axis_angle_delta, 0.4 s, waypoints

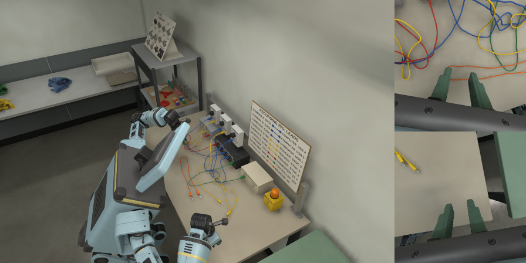R 417 -308 145, 33 9 -94, 26 -97 0, 25. L 386 374 180, 33 -9 -94, -26 -97 0, 31. Base. Camera 249 -934 1310, 13 77 -63, 98 -20 -4

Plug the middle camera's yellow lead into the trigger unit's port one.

left position: 5.0 -14.7 -3.5; rotation: -0.25 -0.37 -0.90 19.1; gripper: 2.5
base: 0.0 0.0 0.0
